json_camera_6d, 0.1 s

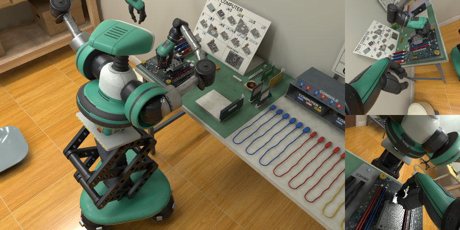R -35 -258 1651, 0 67 74, -81 44 -39, 7, tips 15 33 124, 15 66 126, 6 44 73, -10 40 65, -21 39 59. L -192 -524 1750, 2 67 74, -94 -24 24, 13, tips 15 -33 125, 24 -61 126, 7 -61 126, -10 -41 66, -21 -39 59. Base. Camera 1964, -1 -67 -74
{"right": {"position": [-0.035, -0.258, 1.651], "rotation": [0.587, 0.598, -0.546, -0.810, 0.436, -0.393], "gripper": 0.007, "thumb": [0.015, 0.033, 0.124], "index": [0.015, 0.066, 0.126], "middle": [0.006, 0.044, 0.073], "ring": [-0.010, 0.040, 0.065], "little": [-0.021, 0.039, 0.059]}, "left": {"position": [-0.192, -0.524, 1.750], "rotation": [-0.340, 0.703, -0.625, -0.940, -0.243, 0.238], "gripper": 0.013, "thumb": [0.015, -0.033, 0.125], "index": [0.024, -0.061, 0.126], "middle": [0.007, -0.061, 0.126], "ring": [-0.010, -0.041, 0.066], "little": [-0.021, -0.039, 0.059]}, "base": [0.000, 0.000, 0.000]}

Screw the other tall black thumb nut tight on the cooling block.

{"right": {"position": [-0.032, -0.259, 1.650], "rotation": [0.121, 0.735, -0.667, -0.993, 0.092, -0.078], "gripper": 0.000, "thumb": [0.016, 0.048, 0.119], "index": [0.017, 0.048, 0.120], "middle": [0.006, 0.043, 0.071], "ring": [-0.010, 0.040, 0.063], "little": [-0.020, 0.039, 0.057]}, "left": {"position": [-0.192, -0.524, 1.749], "rotation": [-0.340, 0.703, -0.625, -0.940, -0.243, 0.237], "gripper": 0.014, "thumb": [0.015, -0.032, 0.125], "index": [0.024, -0.061, 0.126], "middle": [0.007, -0.060, 0.126], "ring": [-0.010, -0.041, 0.066], "little": [-0.021, -0.040, 0.059]}, "base": [0.000, 0.000, 0.000]}
